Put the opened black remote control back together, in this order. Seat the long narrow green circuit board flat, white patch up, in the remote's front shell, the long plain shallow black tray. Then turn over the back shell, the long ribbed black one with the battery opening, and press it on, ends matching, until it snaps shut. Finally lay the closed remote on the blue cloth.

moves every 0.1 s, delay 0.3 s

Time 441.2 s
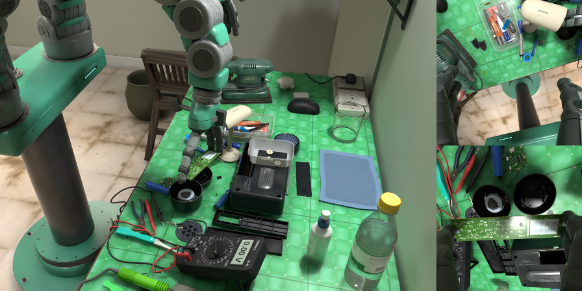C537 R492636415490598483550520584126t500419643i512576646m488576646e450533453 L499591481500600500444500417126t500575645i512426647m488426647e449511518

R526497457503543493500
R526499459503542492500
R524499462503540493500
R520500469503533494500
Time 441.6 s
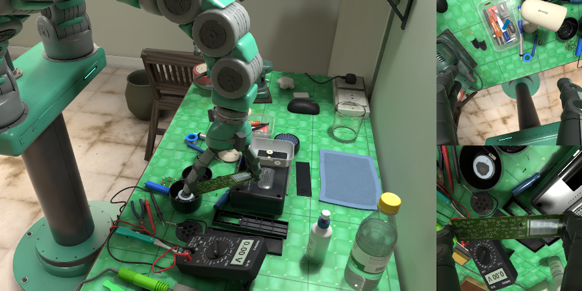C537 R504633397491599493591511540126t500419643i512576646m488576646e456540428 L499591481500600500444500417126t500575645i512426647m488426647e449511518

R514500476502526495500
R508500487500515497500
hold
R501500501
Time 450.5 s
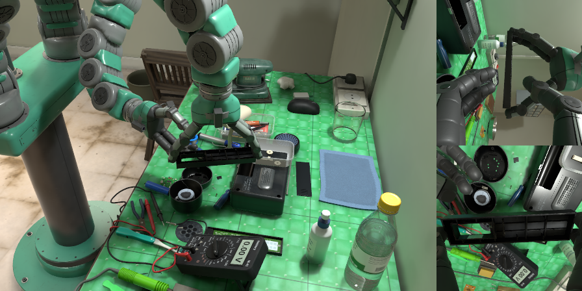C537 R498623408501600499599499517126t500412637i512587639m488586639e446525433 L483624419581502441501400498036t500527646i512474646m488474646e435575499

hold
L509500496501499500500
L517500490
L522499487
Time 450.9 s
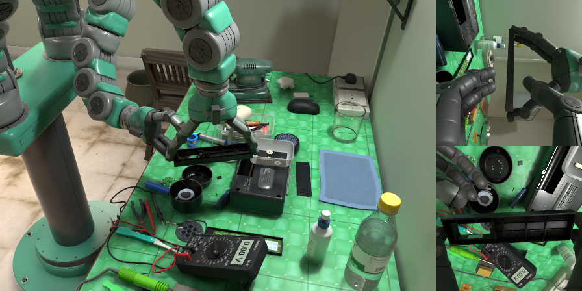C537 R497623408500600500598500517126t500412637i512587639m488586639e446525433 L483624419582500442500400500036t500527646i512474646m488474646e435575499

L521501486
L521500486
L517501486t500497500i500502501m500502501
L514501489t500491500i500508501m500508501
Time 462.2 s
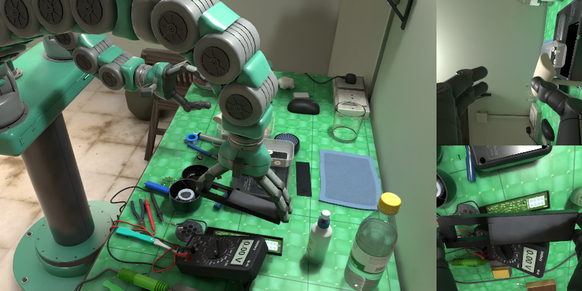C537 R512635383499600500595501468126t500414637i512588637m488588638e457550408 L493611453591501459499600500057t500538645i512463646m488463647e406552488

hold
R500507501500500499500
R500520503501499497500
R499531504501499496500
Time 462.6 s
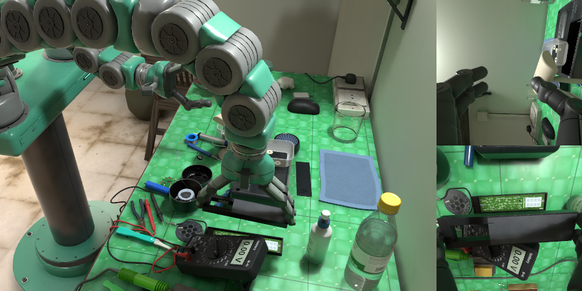C537 R513636380500600500598500481126t500414637i512588637m488588638e457552406 L493611454592501460499600500057t500538645i512463646m488463647e406552488

R499536504501499495500
R499533504501499496500
R499526502
R500518500
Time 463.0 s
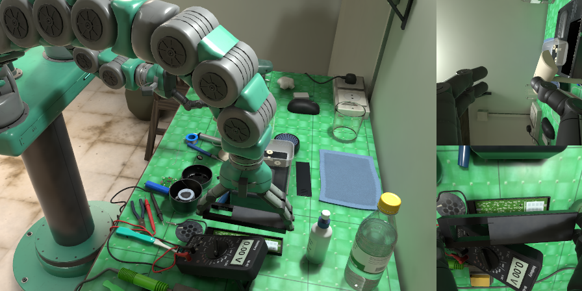C537 R513643381503600501598497481126t500414637i512588637m488588638e456553406 L493611454592501460499600500057t500538645i512463646m488463647e406552488

R499514500
R500511500
R500510500
R500508500
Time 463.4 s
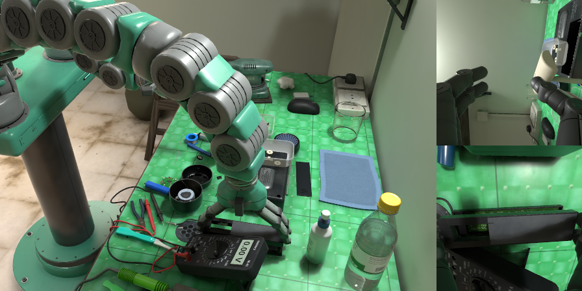C537 R513654382507600502598494482126t500414637i512588637m488588638e457558406 L493611454592501460499600500057t500538645i512463646m488463647e406552488

R500508500
R500510500t500522509i500482508
R500511500
R500511500
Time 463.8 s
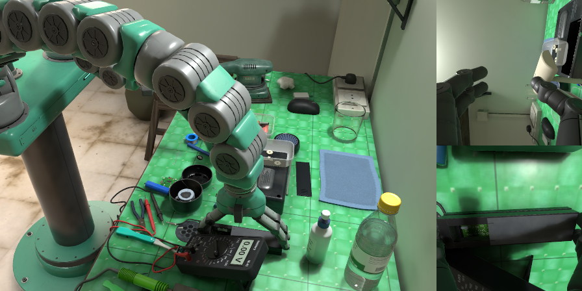C537 R513658382507600502598494482126t500413637i512588637m488588638e457560406 L493611454592501460499600500057t500538645i512463646m488463647e406552488

hold
hold
R499503500 L504502498495499509500
R498495500 L509504496490498519500
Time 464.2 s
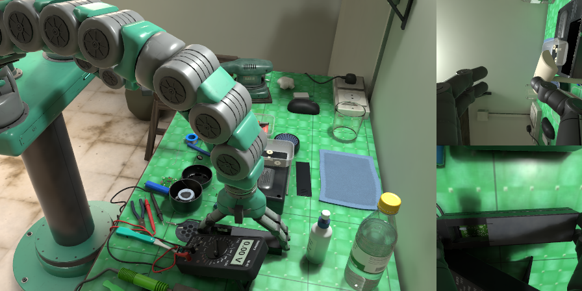C537 R513659382507600502598494482126t500413637i512588637m488588638e458560406 L493611454592501460499600500057t500538645i512463646m488463647e406552488

R498486499 L510503496487497525500
R499475499 L508502496487498526500
R501467501 L506499496487498526500
R502464505500501500500 L506499497487498526500
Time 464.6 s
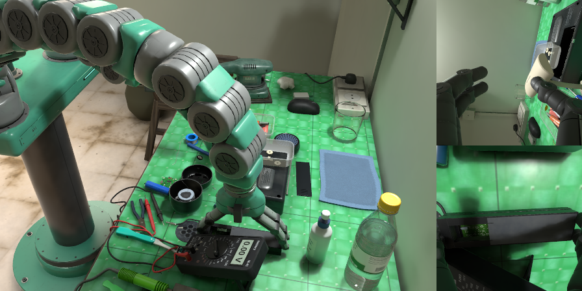C537 R512657382507600502598494482126t500413637i512588637m488588638e457560406 L495613453591513461483598492057t500538645i512463646m488463647e409547491

R504463511501503500500 L505500497487498526500
R506463517501505501500 L505498497487498526500
R509472522500513501500 L506498496487498526500
R510484527500521500500 L506500496487499525500
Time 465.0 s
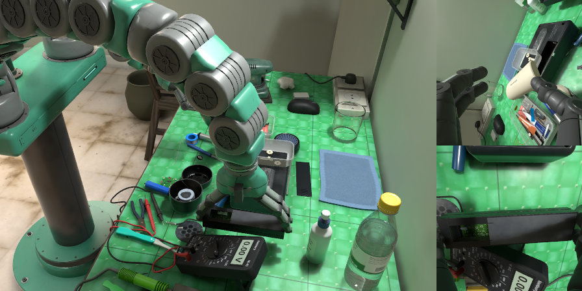C537 R513644383507600502598493481126t500413637i512588637m488588638e455552408 L497614451584538460450582473057t500538645i512463646m488463647e417534502

R511491531500529500500 L507501496487499525500
R511490535500533500500 L508501495488498525500
R511482537501533500500 L511502493488498525500
R511472536501531500500 L514503489487498524500
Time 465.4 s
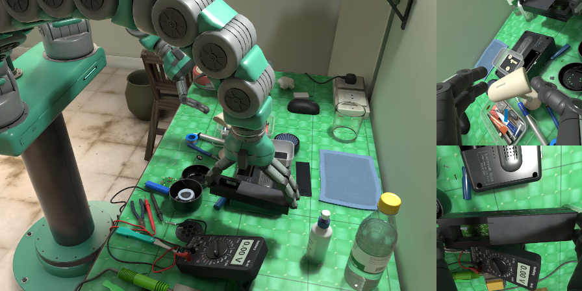C537 R517634393508600500592493460126t500413637i512588637m488588638e456545415 L499614449568557454426554459057t500538645i512463646m488463647e428526514

R511466532500526500500 L520505482488499523500
R510467527500521500500 L524504477489499520500
R506478515500512500500 L515505483493500513500
R502491506 L507502494
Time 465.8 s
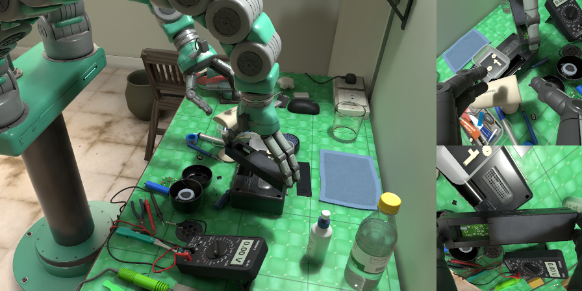C537 R521625407507600498565494424126t500413637i512588637m488588638e458539427 L503615445547569445415518450057t500538645i512463646m488463647e437524518

R500499500501501500500
R500500500
hold
hold
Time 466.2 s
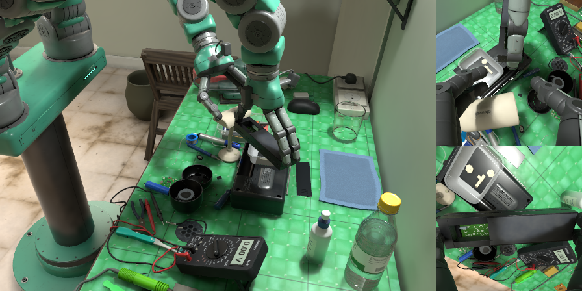C537 R523618413507600496553493415126t500413637i512588637m488588638e459536433 L508616439537571440414501449057t500538645i512463646m488463647e445527514

R500500500
L501501497500500501500
L507502489
L513503481499500501500
L515503478499500501500
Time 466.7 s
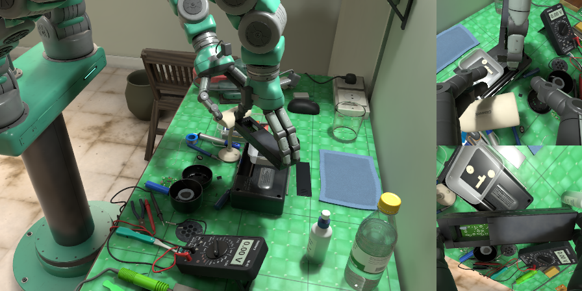C537 R523618413507600497552494415126t500413637i512588637m488588638e459536432 L508616439537571439414501449057t500538645i512463646m488463647e446527515

L512502480
L510499483
L507501488
L504501494
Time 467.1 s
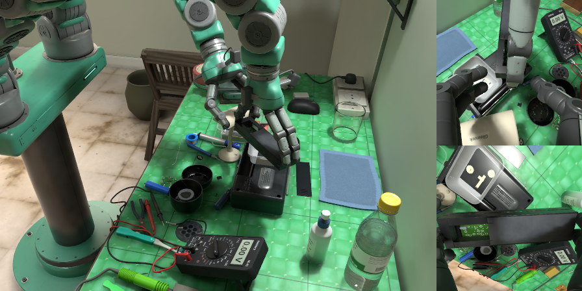C537 R523618413507600497552494415126t500413637i512588637m488588638e459536432 L513617432535571439414499449057t500538645i512463646m488463647e448531508

hold
Lt500499500m500501500
Lt500494500i500506500m500506500
Lt500488500i500512500m500512500
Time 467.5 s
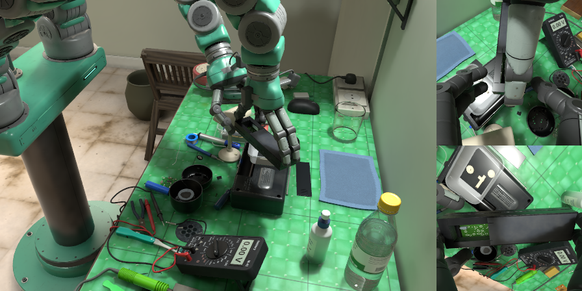C537 R523618413507600497552494415126t500413637i512588637m488588638e459536432 L515617428535571439414499449057t500538645i512463646m488463647e449534504

Lt500488500i500512500m500512500
Lt500488500i500512500m500512500
Lt500499500i500501500m500501500
Lt500491497i500506498m500506498
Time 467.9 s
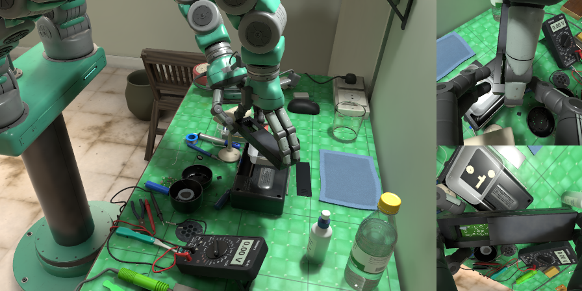C537 R523618413507600497552494415126t500413637i512588637m488588638e459536432 L515617428535571439414499449044t500531646i512470647m488470647e449534504

Lt500483494i500512496m500512496
Lt500478492i500516495m500517495
Lt500480492m500516495
Lt500478492i500517495m500518495
Lt500479492
hold
Rt500521509i500483507m500482508
Rt500510505i500492504m500492504
Rt500500499i500501500m500501500
Rt500499499i500501499m500501499
Rt500498499i500502499m500501499
Rt500498498i500502498m500502498
R500500500t500497498i500504498m500504498
Rt500496497i500504498m500504498
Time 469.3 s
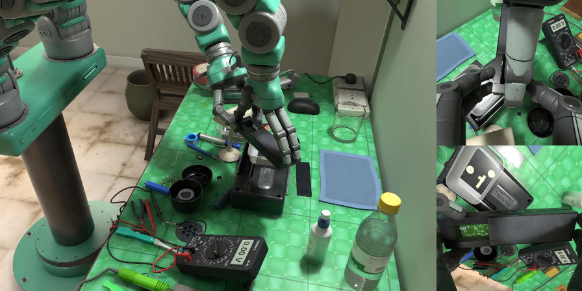C537 R523618413507600497552494415126t500412636i512590637m488589637e459536432 L515617428535571439414499449034t500525645i512474646m488474647e449534504

Rt500497498i500504498m500504498
Rt500497498i500502498m500503498
Rt500497498
R501491499t500497498i500501499
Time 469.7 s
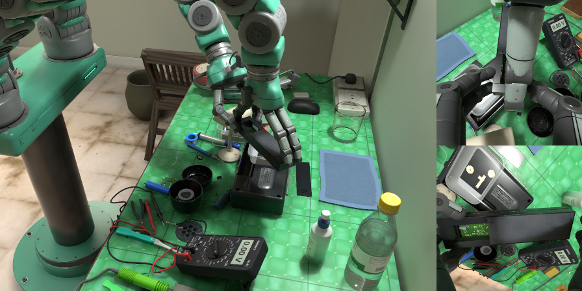C537 R523618413507600497552494415126t500408633i512594634m488594634e459536432 L515617428535571439414499449034t500525645i512474646m488474647e449534504

R502477498
R500469491 L501500500
R496470480e496497483 L503501501500501500500
R494472470t500499500e496501475 L505501502
R491474464500500501500e496502473 L506501502
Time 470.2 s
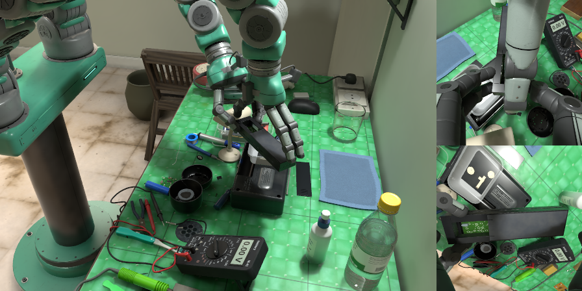C537 R524614412507600497552494415126t500405631i512595633m488595633e459534432 L515617428535571439414499449034t500525645i512474646m488474647e449534504

R488477460e496499475 L508502503
R485482456e494499475 L511503504
R480487453e490500472 L520505507499501500500
R477489451 L531508511499503500500
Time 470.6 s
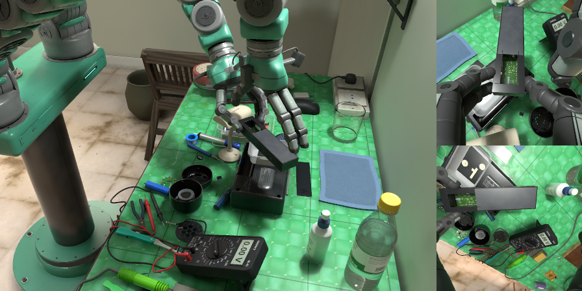C537 R521602402507600497552494415126t500403631i512595633m488596633e457533424 L517618428535571439414499449034t500525645i512474646m488474647e451534505

R477490455 L543513516499503499500
R479492461 L550515518499504499500
R484496473 L555516520499504499500
R491499486 L554517520499504499500
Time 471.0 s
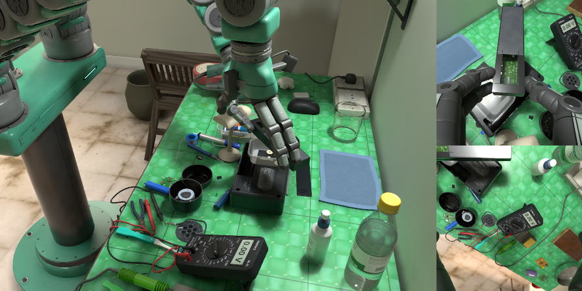C537 R512595381507600497552494415126t500403631i512595633m488596633e451532409 L527620432533571438412498452034t500525645i512474646m488474647e462540509

R497500495 L550519518499503499500
L548522517498503499500
L545524515498503498500
L543527515498503499500
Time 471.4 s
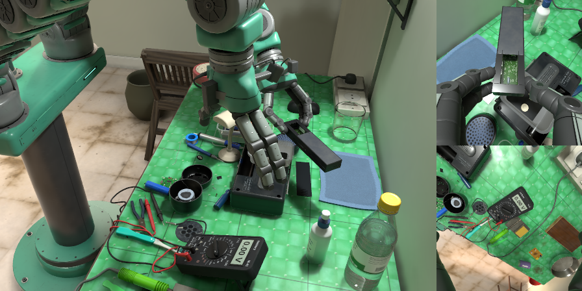C537 R507593371507600497552494415126t500403631i512595633m488596633e449533405 L546626438531570436410499456034t500525645i512474646m488474647e477550515

L538526513499502499500
L531521510499502499500
L521514506
L510508503
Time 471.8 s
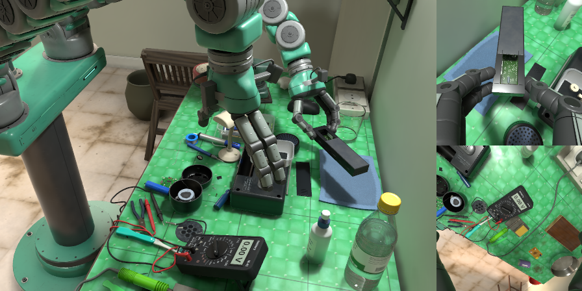C537 R506593371506600497552494415126t500403631i512595633m488596633e449533405 L565636445528569434408499460034t500525645i512474646m488474647e492569521

hold
hold
L499499500
hold
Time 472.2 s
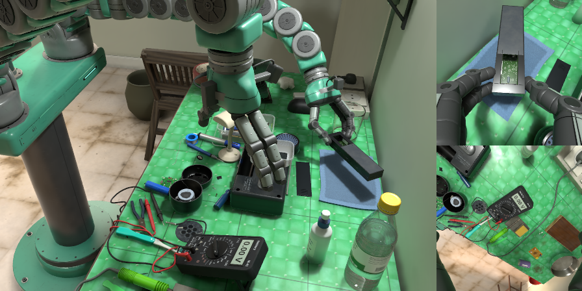C537 R507593371506600497552494415126t500403631i512595633m488596633e449533405 L574642448528569433408500462034t500525645i512474646m488474646e499585524

L500500500
hold
L500502500
L500511500
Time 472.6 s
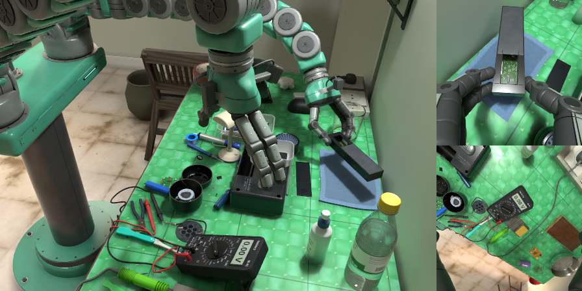C537 R506593371506600497552494415126t500403631i512595633m488596633e449533405 L574642448528568433408500462034t500525645i512474646m488474647e499584524

L500521500
L500524500
L500520500
L500516501
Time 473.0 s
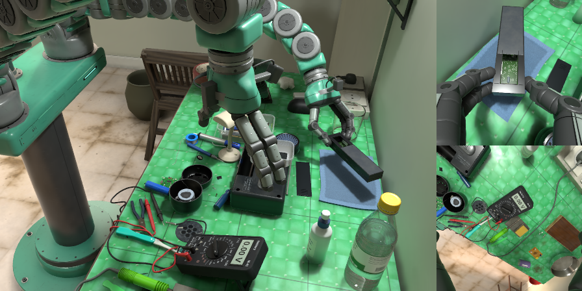C537 R506593371506600497552494415126t500403631i512595633m488596633e449533405 L574644448528568433408500462034t500525645i512474646m488474647e499586524

L500513501
L500509500
L500506500t500484495i500513496m500514496
L500504500t500495499i500505499m500505499
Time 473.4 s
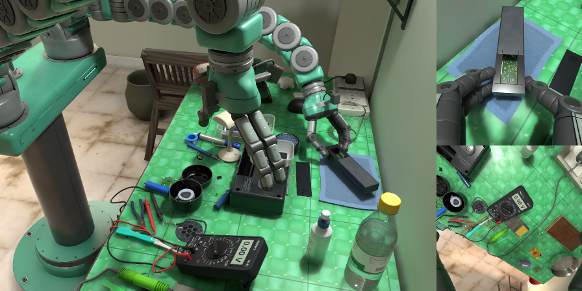C537 R507593371506600497552494415126t500403631i512595633m488596633e449533405 L574652447528568433408500462034t500525645i512474646m488474647e500591523

Lt500501500i500499500m500499500
Lt500501500
Lt500501500i500498500m500498500
Lt500501500i500498500m500497500
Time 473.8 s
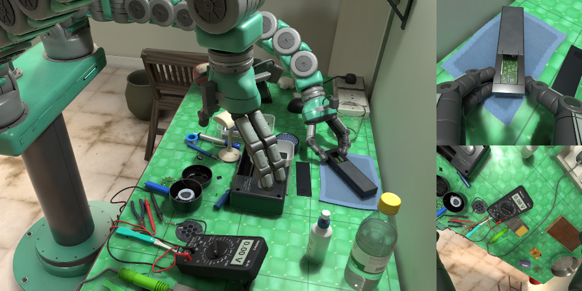C537 R507593371506600497552494415126t500403631i512595633m488596633e449533405 L574655448528568433408500462035t500527645i512474646m488474647e500594523

Lt500505500i500494500m500494500
Lt500506500m500494500
Lt500505500i500496500m500494500
hold
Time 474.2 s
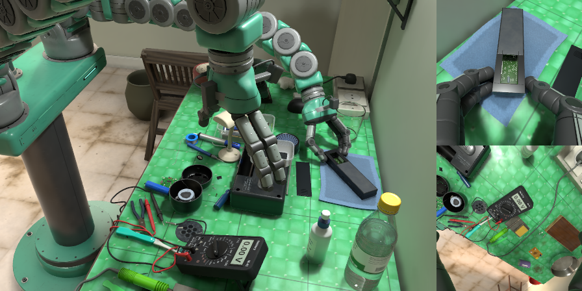C537 R507593371506600497552494415126t500403631i512595633m488596633e449533405 L574655447528568432408500462040t500529645i512472647m488471647e500593523

Lm500497500
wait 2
L500490500
L500480500
L500470500m500501500
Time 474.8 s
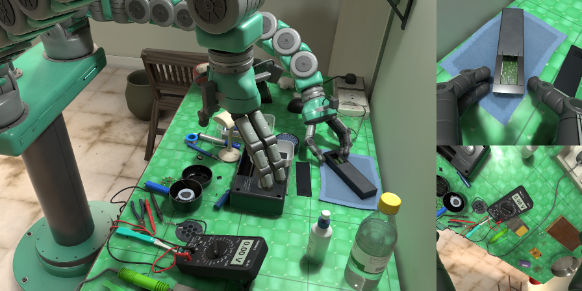C537 R507593371506600497552494415126t500403631i512595633m488596633e449533405 L574655448528568432408500462050t500534645i512467647m488465647e500593523

L500465500m500502500
L500456500
L500451500
L499453499m500501500
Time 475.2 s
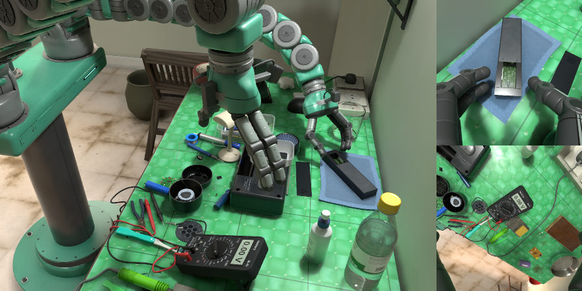C537 R507593371506600497552494415126t500403631i512595633m488596633e449533405 L574649448528568432408500462051t500534645i512467647m488465647e500589524

L500461499
L501477500
L500493501500500500500
hold
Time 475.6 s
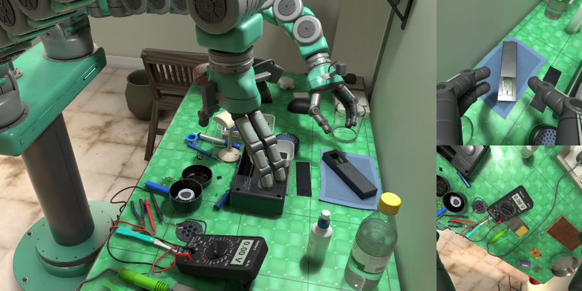C537 R507593371506600497552494415126t500403631i512595633m488596633e449533404 L574630448528568433408500462050t500534645i512467647m488466647e498578524

hold
hold
hold
hold
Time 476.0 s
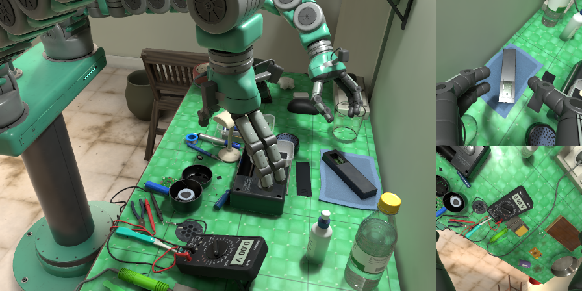C537 R507593371506600497552494415126t500403631i512595633m488596633e449533405 L574624448528568433408500461050t500534645i512467647m488467647e498576524

hold
hold
hold
hold
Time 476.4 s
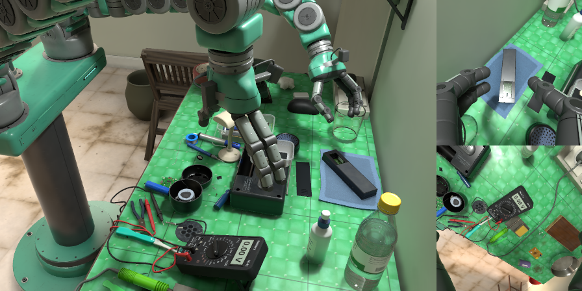C537 R507593371506600497552494415126t500403631i512595633m488596633e449533405 L574624448528568433408500461050t500534645i512467647m488467647e498576524

hold
hold
hold
hold
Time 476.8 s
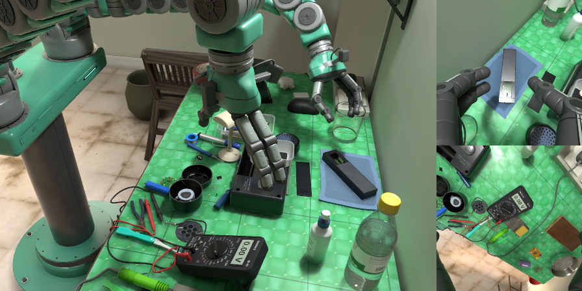C537 R507593371506600497552494415126t500403631i512595633m488596633e449533405 L574624448528568433408500461050t500534645i512467647m488467647e498576524

done
